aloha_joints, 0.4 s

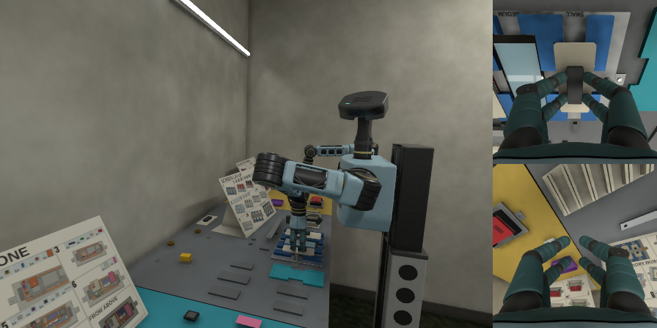R joints 66 119 -64 127 96 -79 -54, 312 -481 162, 16 -8 -98, 43 90 0, 12, tips 19 -14 131, 19 14 131, -19 14 131, -19 -14 131. L joints 105 21 -116 131 90 -65 17, 263 38 40, -4 0 -100, 0 100 0, 19, tips 19 18 131, 19 -18 131, -19 -17 130, -19 18 130. Torso joints 643. Base. Camera 156 1070 521, 31 -94 -15, -95 -31 2
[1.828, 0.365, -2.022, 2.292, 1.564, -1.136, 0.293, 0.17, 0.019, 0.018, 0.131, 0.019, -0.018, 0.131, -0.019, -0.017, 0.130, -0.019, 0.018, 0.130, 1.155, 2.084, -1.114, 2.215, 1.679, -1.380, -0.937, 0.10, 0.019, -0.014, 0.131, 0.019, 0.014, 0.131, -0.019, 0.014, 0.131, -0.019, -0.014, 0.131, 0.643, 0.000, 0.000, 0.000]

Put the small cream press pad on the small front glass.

[1.826, 0.360, -2.030, 2.296, 1.540, -1.130, 0.309, 0.04, 0.019, 0.010, 0.128, 0.019, -0.006, 0.127, -0.019, -0.005, 0.126, -0.019, 0.006, 0.126, 1.155, 2.083, -1.112, 2.215, 1.679, -1.381, -0.936, 0.10, 0.019, -0.014, 0.131, 0.019, 0.014, 0.131, -0.019, 0.014, 0.131, -0.019, -0.014, 0.131, 0.643, 0.000, 0.000, 0.000]
